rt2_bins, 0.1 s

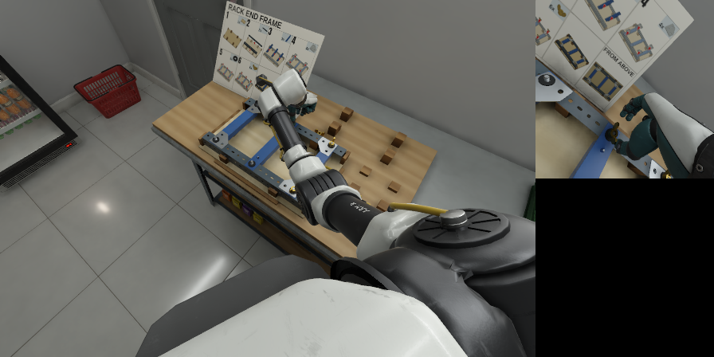R 586 -402 104, -1 0 -100, 55 -83 0, 42, tips 11 20 124, 23 76 125, 7 77 125, -10 40 66, -22 39 59. Base. Head -26 57. Camera 55 -35 709, 48 -23 -84, -44 -90 0

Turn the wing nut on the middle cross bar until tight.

0 133 130 128 128 127 134 131 128 128 128 128 128 128 128 128 128 128 128 128 128 128 128 128 128 128 128 128
